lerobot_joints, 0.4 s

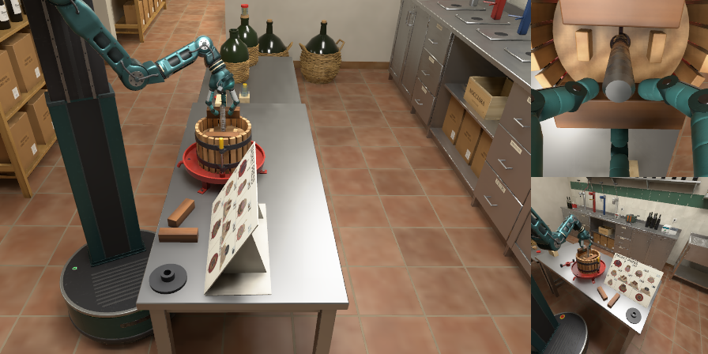R joints -92 24 87 -33 -86 -128, 125 472 257, 1 1 -100, -82 -58 -1, 45, tips 0 -30 151, 25 14 151, -28 16 152. Torso joints 829. Base. Camera 1530 -63 982, -73 38 -57, 44 90 2
{"j1.pos": -91.9, "j2.pos": 24.1, "j3.pos": 86.9, "j4.pos": -32.9, "j5.pos": -86.0, "j6.pos": -128.4, "grip.pos": 30, "thumb_x.pos": 0.0, "thumb_y.pos": -30.4, "thumb_z.pos": 151.1, "index_x.pos": 24.7, "index_y.pos": 14.3, "index_z.pos": 150.9, "middle_x.pos": -28.3, "middle_y.pos": 16.4, "middle_z.pos": 151.9, "t1.pos": 829.0, "forward.pos": 0.0, "left.pos": 0.0, "turn_left.pos": 0.0}

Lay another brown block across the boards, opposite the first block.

{"j1.pos": -91.3, "j2.pos": 22.3, "j3.pos": 79.8, "j4.pos": -32.9, "j5.pos": -77.9, "j6.pos": -124.2, "grip.pos": 20, "thumb_x.pos": 0.0, "thumb_y.pos": -27.1, "thumb_z.pos": 150.3, "index_x.pos": 19.6, "index_y.pos": 11.9, "index_z.pos": 149.4, "middle_x.pos": -18.8, "middle_y.pos": 10.6, "middle_z.pos": 149.0, "t1.pos": 829.0, "forward.pos": 0.0, "left.pos": 0.0, "turn_left.pos": 0.0}
